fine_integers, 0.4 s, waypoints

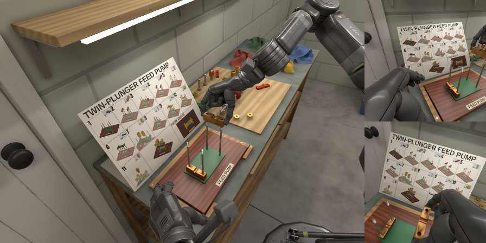R 501 -133 191, 15 41 -90, 94 -35 -1, 44, tips 15 7 125, 15 87 126, 6 45 63, -11 43 56, -22 42 51. L 519 138 152, -13 -60 -79, -89 43 -18, 96, tips 15 12 123, 21 -106 124, 4 -106 125, -13 -107 122, -28 -104 102. Base. Camera 426 362 610, 26 -71 -65, -96 -28 -8
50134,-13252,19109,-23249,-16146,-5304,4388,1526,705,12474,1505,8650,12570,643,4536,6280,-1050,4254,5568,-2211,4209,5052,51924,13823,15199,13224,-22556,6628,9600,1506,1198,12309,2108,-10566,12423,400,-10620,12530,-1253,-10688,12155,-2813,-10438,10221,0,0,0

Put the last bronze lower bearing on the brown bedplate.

50326,-13195,17909,-23393,-16443,-5070,2902,1612,2290,12377,1612,7062,12474,646,4497,6308,-1072,4279,5539,-2144,4114,5108,51850,13739,15250,13314,-22620,6629,9600,1506,1198,12309,2108,-10566,12423,400,-10620,12529,-1253,-10688,12155,-2814,-10438,10221,-10,-17,-1
